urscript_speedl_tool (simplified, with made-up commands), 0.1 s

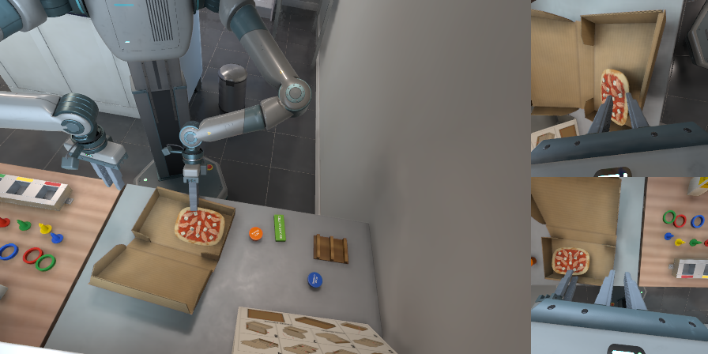R -351 705 456, 0 100 0, -97 0 24, 22. L -144 875 501, 3 88 -47, -5 47 88, 31. Base. Camera 1757, 10 80 59, 99 -12 0

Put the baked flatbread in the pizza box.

right: speedl(in_tool([0.000, 0.000, 0.000, 0.00, 0.00, 0.00]), a=5)
right: rq_move(211)
left: speedl(in_tool([0.002, 0.004, -0.019, 0.00, 0.00, 0.00]), a=5)
left: rq_move(192)
set_base([0.000, 0.000, 0.00])
